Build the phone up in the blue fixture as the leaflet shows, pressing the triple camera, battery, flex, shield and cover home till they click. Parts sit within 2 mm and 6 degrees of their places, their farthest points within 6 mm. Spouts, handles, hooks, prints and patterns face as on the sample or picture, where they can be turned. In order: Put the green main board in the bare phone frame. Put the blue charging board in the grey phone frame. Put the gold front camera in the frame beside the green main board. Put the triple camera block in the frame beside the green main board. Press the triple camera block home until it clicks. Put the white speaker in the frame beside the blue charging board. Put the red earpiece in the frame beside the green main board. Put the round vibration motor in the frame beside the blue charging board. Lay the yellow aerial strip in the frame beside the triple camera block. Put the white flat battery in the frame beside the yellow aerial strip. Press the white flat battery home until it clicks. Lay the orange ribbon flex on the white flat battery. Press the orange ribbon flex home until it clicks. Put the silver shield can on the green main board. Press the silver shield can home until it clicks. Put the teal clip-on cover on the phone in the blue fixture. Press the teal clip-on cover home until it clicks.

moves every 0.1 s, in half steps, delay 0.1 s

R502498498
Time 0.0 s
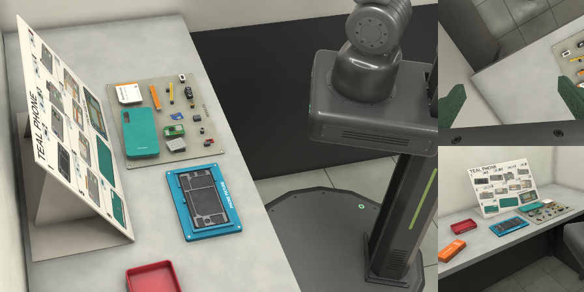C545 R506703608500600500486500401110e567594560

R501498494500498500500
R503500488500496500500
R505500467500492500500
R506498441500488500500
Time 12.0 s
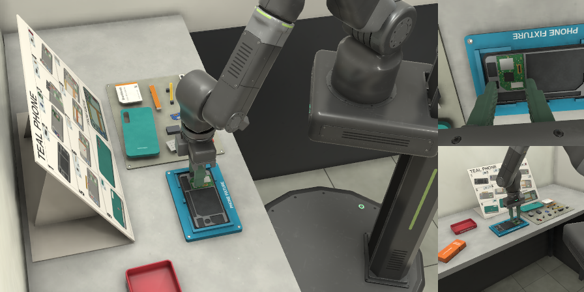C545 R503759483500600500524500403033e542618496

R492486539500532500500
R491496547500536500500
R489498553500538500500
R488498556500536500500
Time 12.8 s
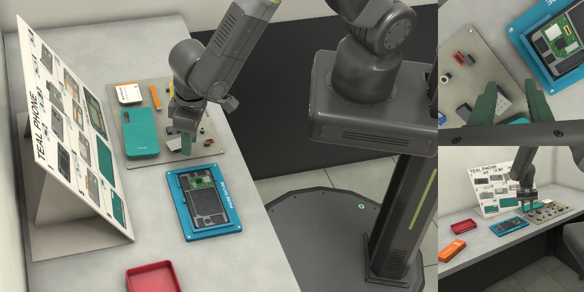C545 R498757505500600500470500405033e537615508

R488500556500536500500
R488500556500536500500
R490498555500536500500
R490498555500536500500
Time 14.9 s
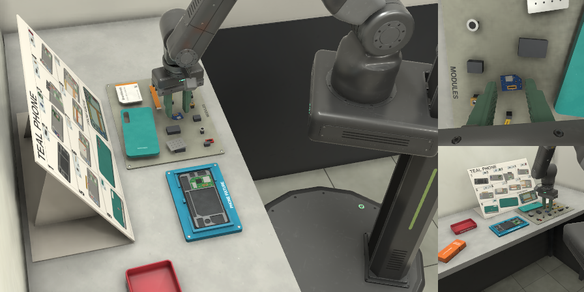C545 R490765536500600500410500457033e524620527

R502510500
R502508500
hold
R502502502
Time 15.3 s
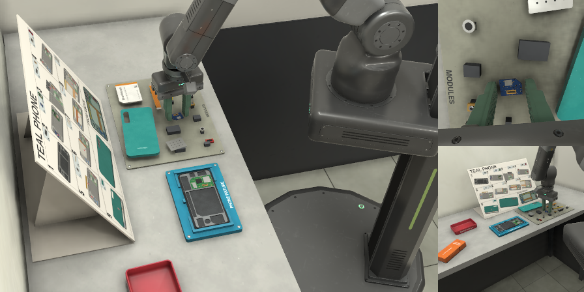C545 R490767536500600500410500456033e522621527

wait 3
R502498500500500500497
hold
hold
R502500502500500500497
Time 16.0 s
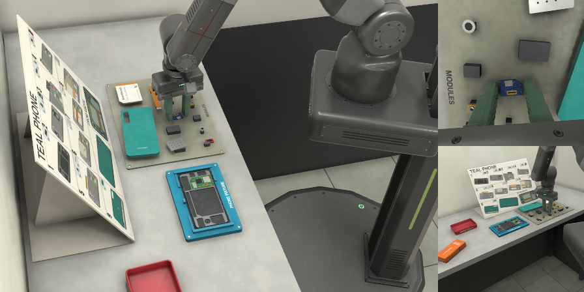C545 R490767536500600500410500456030e522622527

hold
R500498500500500502497
R500498500
R502498500500500500497
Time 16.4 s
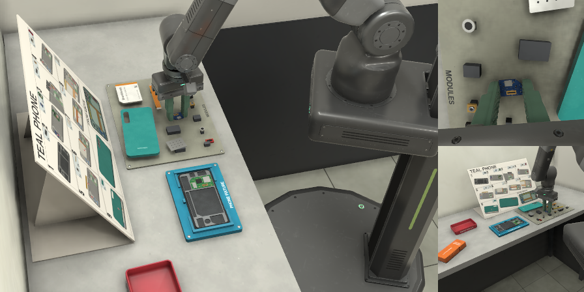C545 R490767536500600500410500456026e522622527

hold
hold
R502488500
R504476498
R508462481500502500500
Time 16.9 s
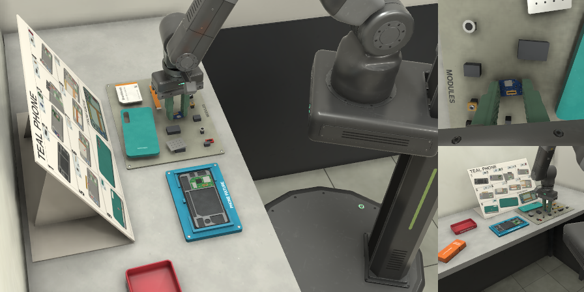C545 R490764536500600500410500456026e524620527

R514456460500504500500
R521466433500504500500
R529482413500504498500
R532492402500506498500
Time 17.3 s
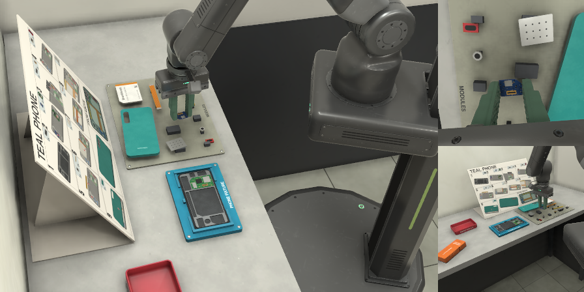C545 R495757522500600500409500459026e532614519

R534498398500506498500
R536498398500506500500
R536498398500506500500
R534498398500504498500
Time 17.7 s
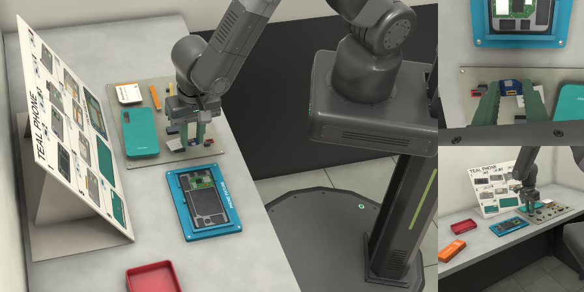C545 R502757499501600501407501464026e540614505

R534500398500504498500
R534500398498506498500
R534498398498506500500
R532498400498506500500
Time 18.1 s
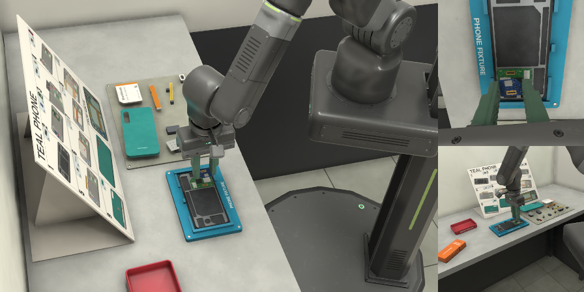C545 R509757476502600501405502467026e547616492

R530500404500506498500
R524504421500504498500
R518508444498504500500
R511514471
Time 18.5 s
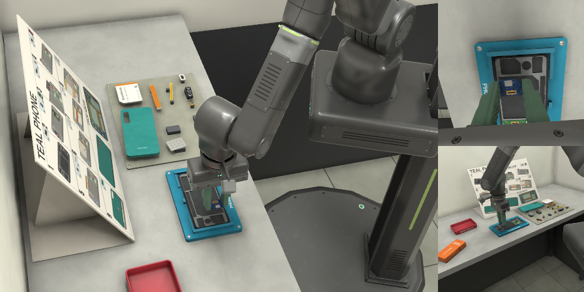C545 R514758459502600501404502471026e552619483

R505520489
R502518498500500498500
R500510502
R500504502
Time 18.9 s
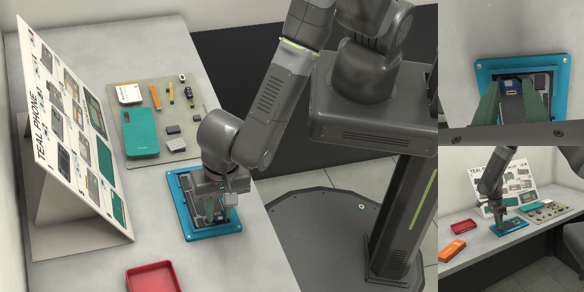C545 R515762457503600501404503471026e552622481

hold
hold
hold
R500502502
R500506502500502502500
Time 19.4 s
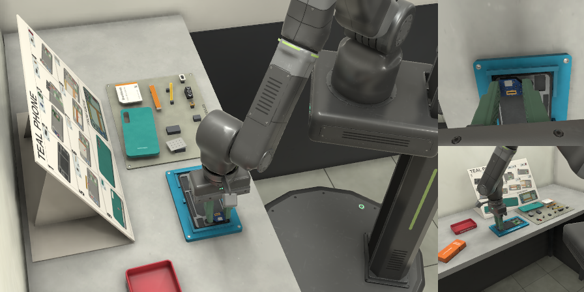C545 R515763457503600501404503472026e551623480

R500508502
R500506502
R500504504
hold
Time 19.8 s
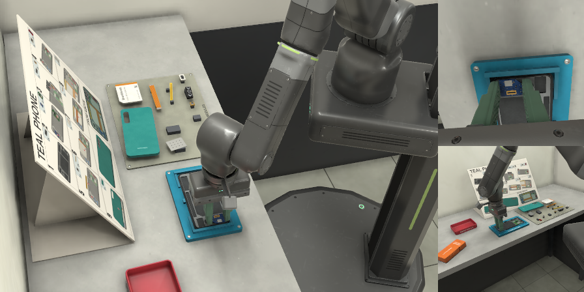C545 R515764457502600501404502472026e551624480

R502500502
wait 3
R500500502500500500504
hold
hold
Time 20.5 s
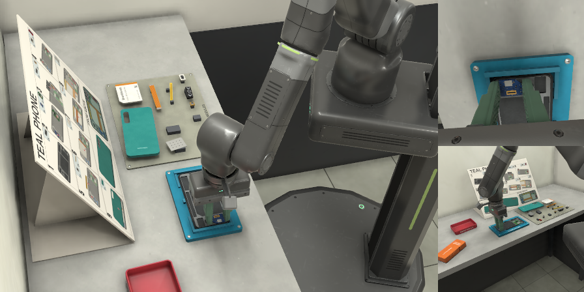C545 R515764457502600501404502472028e551624480

hold
R500498502
R502492502
R502488502
R500488500
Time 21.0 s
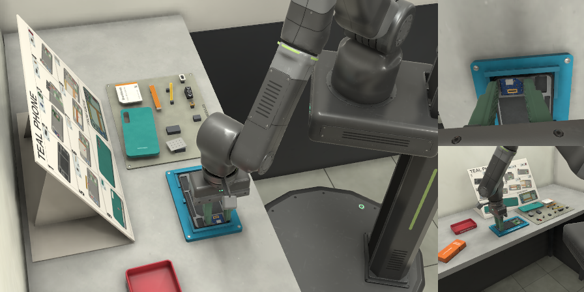C545 R515764457502600501404502472030e551623480

hold
hold
R502498502
hold
hold
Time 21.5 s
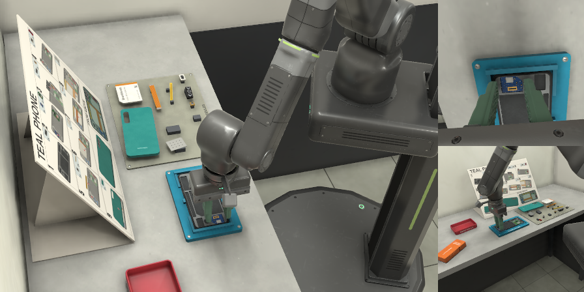C545 R515762457502600501404502472030e551622481

R500490502498500500487
R499482508
R498478524
R494478543
R489484566
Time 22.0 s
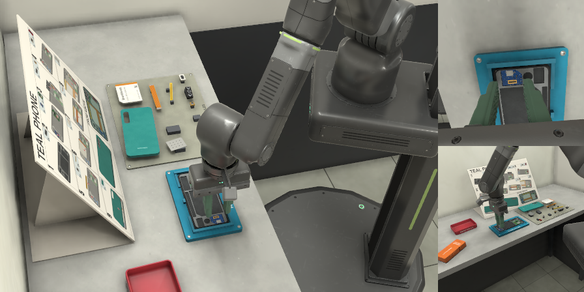C545 R514759461502600500404502472017e552618485

R485494588
R484498598
R484500600500500502500
R484500600
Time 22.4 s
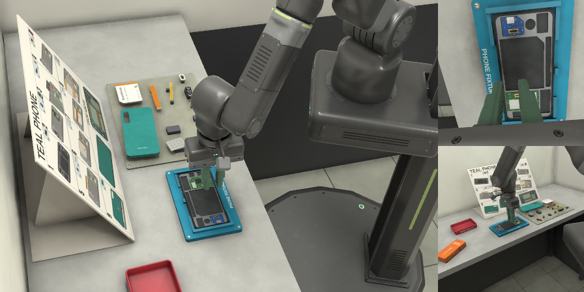C545 R511757477502600500404502472017e548616493

R484498602
R484498602
R484498600
R484500600500498502500
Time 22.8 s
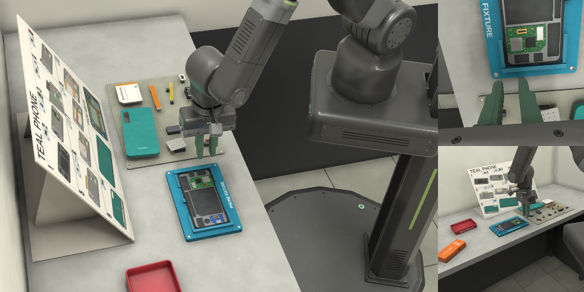C545 R507757502501600500404501472017e540613507

R484500600
R484498602
R484498602
R484500600
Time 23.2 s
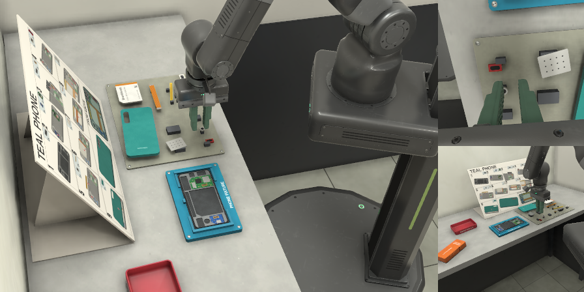C545 R503757524501600499404501472017e534612521

R486500594502500502500
R488500578
R492502557
R495508533
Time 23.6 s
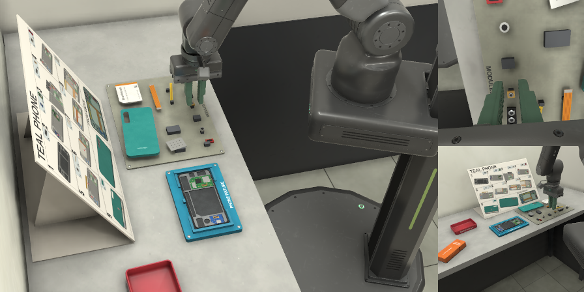C545 R500758543500600500404500471017e531613533

R499514512
R500512502
R500508500
hold
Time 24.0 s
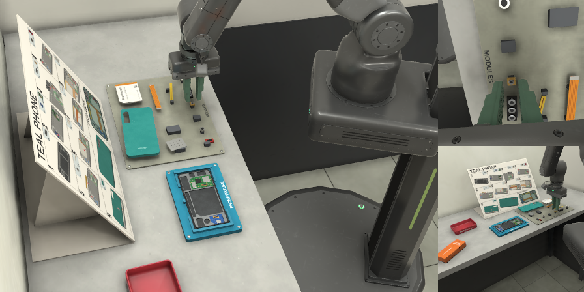C545 R499760546500600500404500471017e528615533

hold
hold
R504506502
R504512502
R502512500
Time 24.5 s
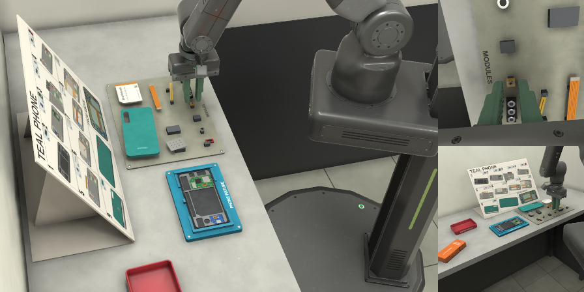C545 R500762546500600500404500472017e527616533

R500510500498502502500
R502508500
R502504502500500500500
hold
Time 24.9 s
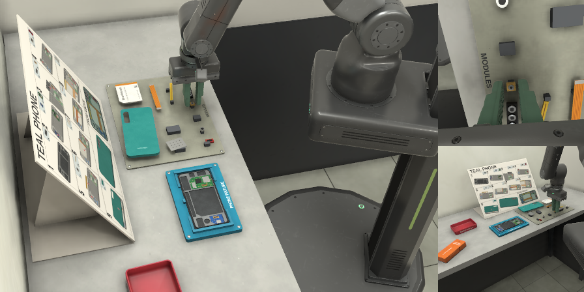C545 R499764546500600500404499472017e525617533

R502498500
hold
hold
R502498500500500500497
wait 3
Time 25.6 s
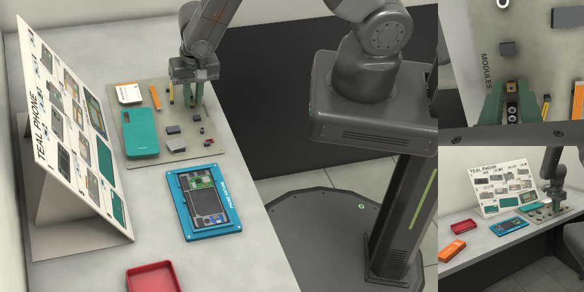C545 R499764546500600500404500472017e525617533

hold
R502500502500500500497
hold
R502498500500500500497
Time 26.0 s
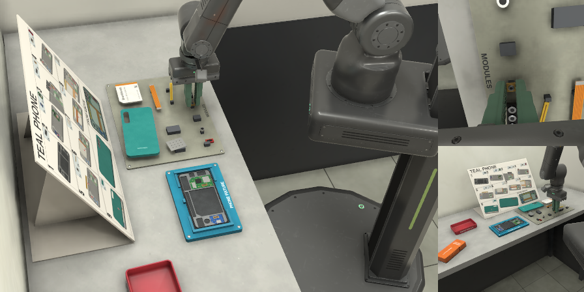C545 R499764546500600500404500472011e525617533

R502498500
hold
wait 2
R502490500
R502478500
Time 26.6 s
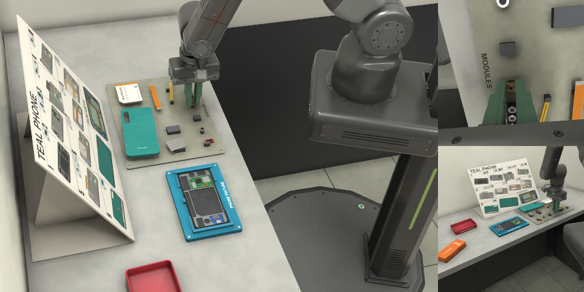C545 R499763546500600500404500472010e526617533

R503468492
R502466480
R503476455
R503490433
